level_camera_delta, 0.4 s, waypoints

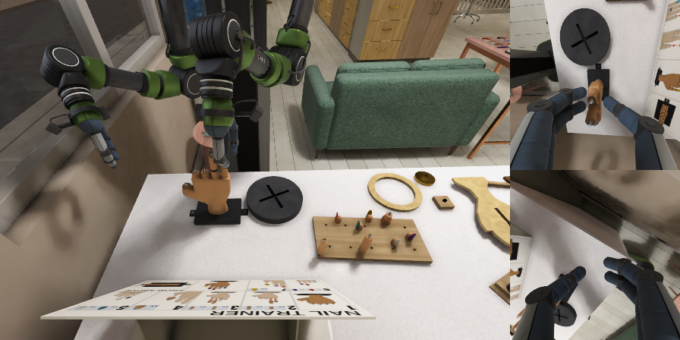R -393 410 483, 12 98 -17, -55 21 81, 25, tips 0 -22 146, 12 21 147, -12 21 147. L -75 356 422, 2 99 10, -13 10 -99, 24, tips 0 21 145, 12 -20 146, -12 -20 147. Camera 584, -2 69 72, 100 3 0

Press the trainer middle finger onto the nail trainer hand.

R501500500500500500501t500500500i500500500m500500500 L643535442498454497501t500500500i500500500m500499500
